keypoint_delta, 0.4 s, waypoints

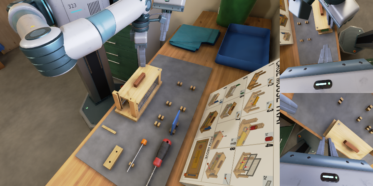R -14 440 580, 0 100 0, -4 0 -100, 14. L 84 367 667, -17 94 -30, -86 0 50, 0. Base. Camera 1362, -5 75 66, 100 7 0

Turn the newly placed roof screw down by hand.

R500501502509500480491500514 L500500500496500502503500497 B500500500
